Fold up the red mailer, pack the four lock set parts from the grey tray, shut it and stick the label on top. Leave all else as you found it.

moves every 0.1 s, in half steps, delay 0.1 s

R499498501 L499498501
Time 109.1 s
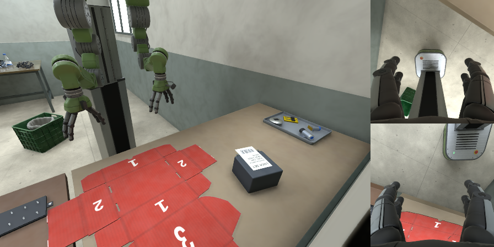C529 R393596409500600500551500586126t518426647i518574647m482574647r482426647e378560480 L469596471500600500449500414126t518574647i518426647m482426647r482574647e438548539

R499494501 L499494501
R500480503e500482500 L500480503e500482500
R500466503e500468500 L500466503e500468500
R499460501e500462500 L499460501e500460500
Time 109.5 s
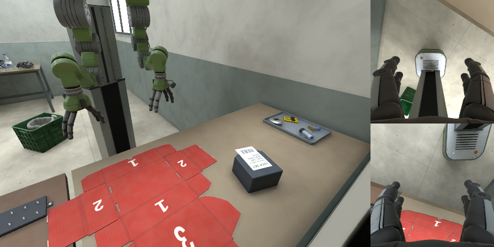C529 R393592409500600500551500586126t518426647i518574647m482574647r482426647e378557479 L469592471500600500449500414126t518574647i518426647m482426647r482574647e438545539

R497468503e500468500 L499470501e500468500
L499484501
L500496503
hold
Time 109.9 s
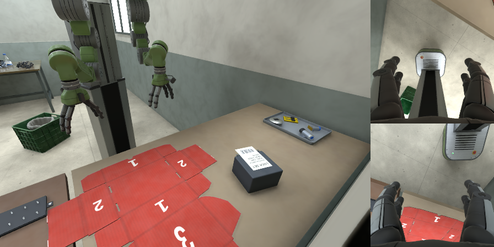C529 R393588410500600500551500586126t518426647i518574647m482574647r482426647e378553480 L469588471500600500449500414126t518574647i518426647m482426647r482574647e438541539

hold
hold
R523498503499484499500t500503500i500498500m500498500r500502500 L513500513499484499500t500497500i500503500m500503500r500497500
R547500504499468499500t500508500i500492500m500492500r500508500e496494496 L531500526499464499500t500492500i500509500m500509500r500491500
R572502504497448497500t500512500i500488500m500488500r500512500e496488490 L555502541497440497500t500488500i500512500m500512500r500488500
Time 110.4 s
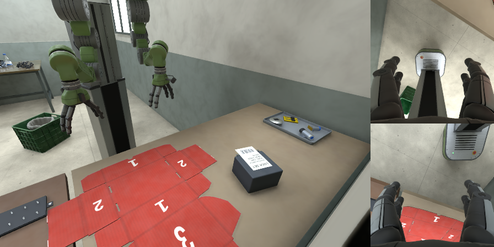C529 R396588409500600500544500590126t518428647i518572647m482572647r482428647e377552479 L471588472500600500456500410126t518572647i518428647m482428647r482572647e438541541

R592502505496436496500t500510500i500489500m500489500r500511500e497486483 L572504553496422496500t500489500i500511500m500511500r500489500
R605502506496428496500t500508500i500489500m500489500r500511500e503492475 L583506561496410496500t500492500i500511500m500511500r500489500
R607500506496426496500t500506500i500489500m500489500r500511500 L589504564493404496500t500494500i500511500m500511500r500489500
R607502506494424494500t500505500i500489500m500489500r500511500 L589504564493402496500t500495500i500511500m500511500r500489500
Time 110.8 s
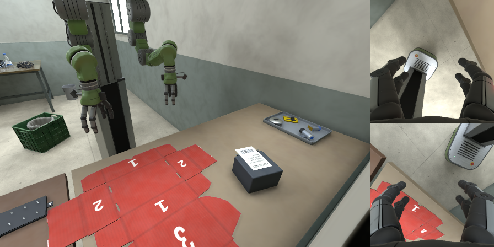C529 R413589410502600499506501600104t518440647i518560647m482560647r482440647e377550475 L484589481502600498503498400103t518560647i518441647m482441647r482559647e439544544

R606502505493424496500t500505500i500489500m500489500r500511500 L587504562493404496500t500494500i500511500m500511500r500489500
R606502505493424496500t500507500i500489500m500489500r500511500 L580502558493412496500t500493500i500511500m500511500r500489500
R606500505493426496500t500508500i500489500m500489500r500511500 L571502551493422499500t500492500i500511500m500511500r500489500
R602500506493428496500t500509500i500489500m500489500r500511500 L551502537494442500500t500492500i500512500m500512500r500488500
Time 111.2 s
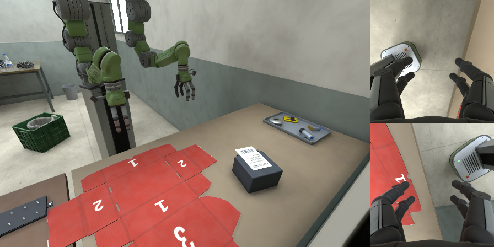C529 R439590411505600497447506585080t518448647i518545647m482545647r482455647e385550465 L504590496507600495571491430079t518551647i518456647m482456647r482544647e443548546

R593500506492434497500t500509500i500488500m500488500r500512500 L532500524496464499500t500491500i500512500m500512500r500488500
R571500503494448497500t500509500i500488500m500488500r500512500 L514500514499484499500t500491500i500512500m500512500r500488500
R545500503496466499500t500508500i500487500m500488500r500512500 L503498506t500492500i500512500m500512500r500488500
R520498500497482497500t500511500i500487500m500487500r500513500 L497498500501500499500t500489500i500513500m500513500r500487500
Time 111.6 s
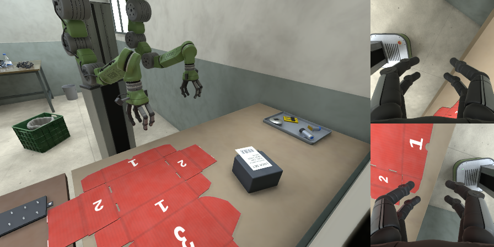C529 R456590412508600495417509555056t518459647i518531647m482531647r482469647e393549461 L511590500508599494585490449055t518540647i518469647m482469647r482531647e444548546

R506498500t500512499i500487499m500487499r500513499 L497498500t500488500i500513500m500513500r500487500
Rt500513499i500487499m500487499r500513499 Lt500488500i500513500m500513500r500487500
Rt500513500i500492500m500489500r500511500 Lt500487500i500506500m500506500r500492500
Rt500512500i500495500m500495500r500505500 Lt500487499i500506499m500506499r500494499
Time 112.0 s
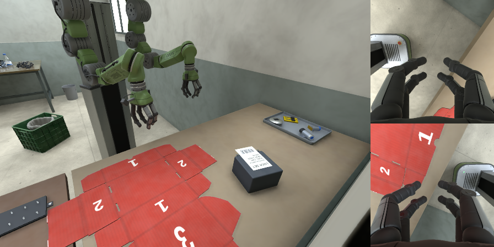C529 R458590412509599495414511551026t518474646i518516646m482516646r482484646e394550460 L510590500509599495585490449026t518526647i518484647m482484647r482516647e444548546

R499498501t500511500i500496500m500496500r500504500 Lt500487500i500504500m500504500r500496500
Rt500502499i500495498m500495498r500505498 Lt500497499i500507498m500507498r500494498
R497496503t500507497i500485494m500485494r500516494 Lt500492496i500517493m500517493r500484493
Rt500504500i500499500m500499500r500501500 Lt500497500i500501500m500501500r500499500
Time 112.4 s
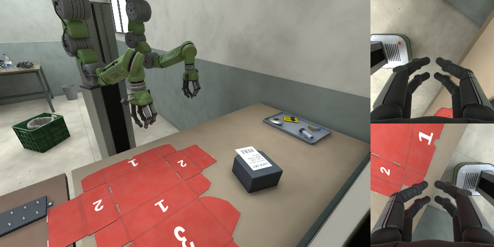C529 R458590412509599495415511551011t518485646i518511646m482511646r482489646e394550461 L511590500509599495585490449009t518514647i518489647m482489647r482511647e444548546

Rt500502501 Lt500492498i500507497m500508497r500492497
Rt500501502m500504502 Lt500487495i500514493m500518491r500482491
Rt500503499i500495499m500494498r500506498 Lt500501501i500495502m500496501r500504501
Rt500501500i500501500m500501500r500499500 Li500493503m500495502r500505502 B502498498
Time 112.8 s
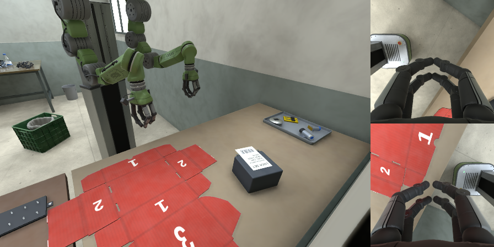C529 R458590412509599495415511551006t518488647i518510646m482510646r482491646e394550461 L510590500509599495585490449000t518508645i518497644m482495645r482506645e444548546

Rt500501501i500502501r500498501 Lt500502502 B508493492
Rt500500501 B518485482
B527476473
B535469465
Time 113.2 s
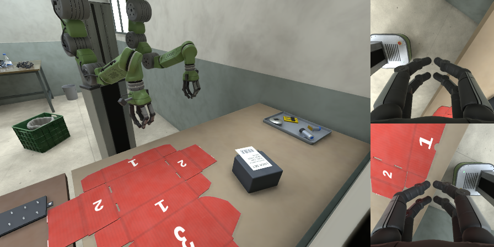C529 R456589408509599494416511553004t518489647i518510646m482510646r482490647e394550456 L511590494509599494584489447004t518511647i518490646m482490647r482510647e446548541

B541463459
B546459453
B549455450
B549454449
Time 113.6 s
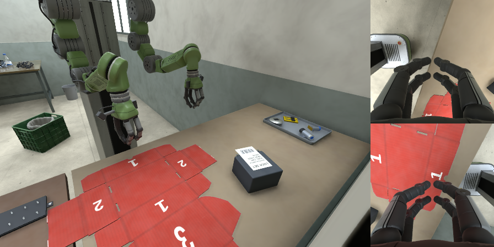C529 R447590373508599493424510564005t518490647i518510647m482510646r482490647e391550428 L513590451508599493576490436005t518510647i518490647m482490647r482510647e456548503

B548455450
B545458453
B542462457
B536468463
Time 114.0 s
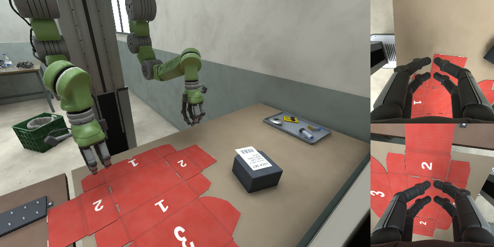C529 R434590343507599492432510573005t518490647i518510647m482510646r482490647e385550409 L509590413507599493567490427005t518510647i518490647m482490647r482510647e458548476

B529475471
B520482479
B511490489
hold
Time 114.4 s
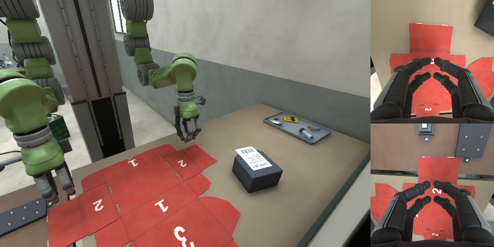C529 R422590323507599492439510579005t518490647i518510647m482510646r482490647e380550393 L503591385506600493560490421005t518510647i518490647m482490647r482510647e458548454

hold
hold
R500500500
hold
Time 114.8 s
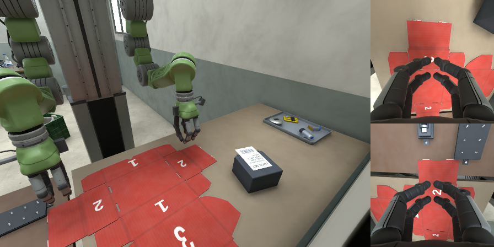C529 R421589324507599491440511579005t518490647i518510647m482510646r482490647e379550392 L503590385506599492560490421005t518510647i518490647m482490647r482510647e458548453

hold
hold
hold
hold
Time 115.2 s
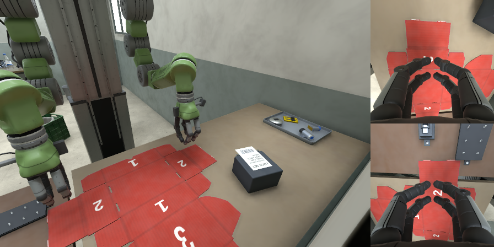C529 R421590322506599492440510579005t518490647i518510647m482510646r482490647e379550392 L503590384506599492560490421005t518510647i518490647m482490647r482510647e459548452

hold
R510510493500500503500 L513510493503500500500
R520524477501500504500 L527524482
R533538465501500507500 L543536469506500500500
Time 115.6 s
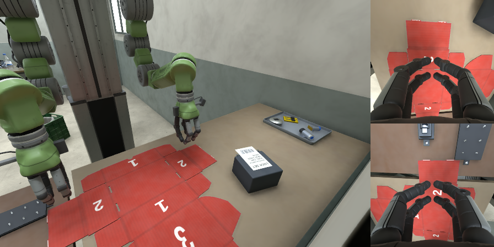C529 R422591322505600492440510579005t518490647i518510647m482510646r482490647e381550389 L504592384506600493560491420005t518510647i518490647m482490647r482510647e461549449

R540544458501502507500 L550544462508500500500
R543548455503502508500 L554546461510500499500
R541548456501502510500 L555548462508500497500
R541546459500500508500 L554546463507500499500
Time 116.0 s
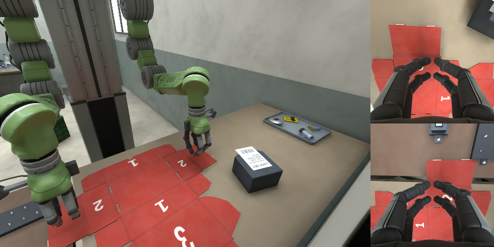C529 R429600313500600494440505580005t518490647i518510647m482510646r482490647e387549381 L514600377506600499560496420005t518510647i518490647m482490647r482510647e467548441

R535542462499500507500 L548542466506502497500
R527534470500502506500 L537532475506502497500
R520522480 L526522483
R509510492 L513508493
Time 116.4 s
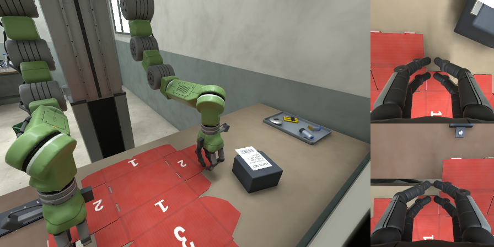C529 R437610305493600495441500581005t518490647i518510647m482510646r482490647e397545370 L525610369506600505559501419005t518510647i518490647m482490647r482510647e476544429

hold
hold
hold
hold
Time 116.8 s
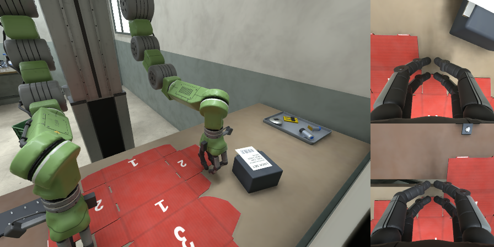C529 R438611304493600495441500581005t518490647i518510647m482510646r482490647e397546370 L526610369507600505559500419005t518510647i518490647m482490647r482510647e476544429

hold
R501500499
hold
hold
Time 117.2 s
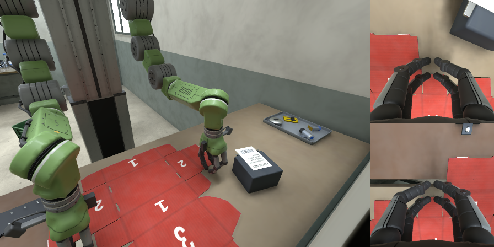C529 R438611304493600495441500581005t518490647i518510647m482510646r482490647e397545370 L526611368507600505559500419005t518510647i518490647m482490647r482510647e476544429

hold
R497512506 L497512506
R494524508 L496524507
R496526507 L497526506
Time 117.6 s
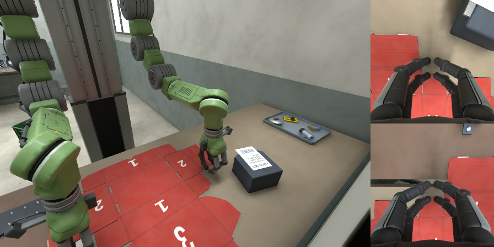C529 R438611304493600495441500581005t518490647i518510647m482510646r482490647e397546370 L526611369507600505559500419005t518510647i518490647m482490647r482510647e476544429

R497516503 L499516501
R497514503 L499514501
R499512501 L497512503
hold
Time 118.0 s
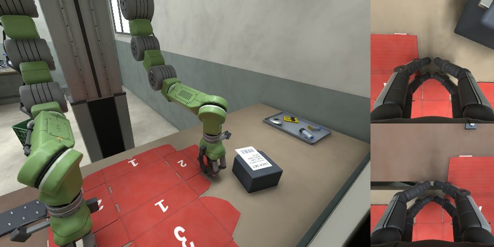C529 R438616304493600494441501581005t518490647i518510647m482510646r482490646e397547371 L525616369507600505559500419005t518510647i518490647m482490646r482510646e476545429

hold
Rm500501501
Rr500498501
L499504501
R501504507 L493502499
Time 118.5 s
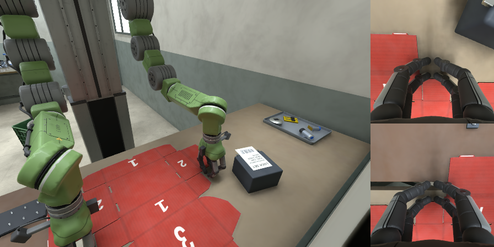C529 R438616304494600494441501581005t518490647i518510647m482510646r482491646e397547370 L525616369507600504559499419005t518510647i518490647m482490646r482510646e476545429

R506502511 L487500496m500499501
R508500514 L486500494
R508498514r500497501 L490498496m500498501
R511498514m500502501 L500496503
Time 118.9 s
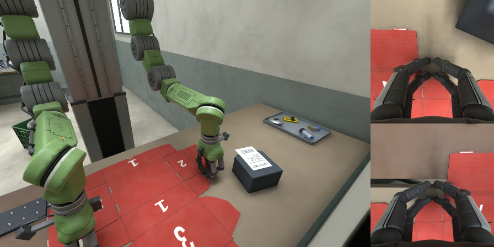C529 R439616306493600494441501581005t518490647i518510647m482510646r482490646e397547371 L523616368507600505559500419005t518510647i518490647m482490646r482510646e475545428

R517496517 L508496511
R523494520 L513492513
R523488520501500499500 L511488511499500501500m500498501r500501501
R518480516 L504480507
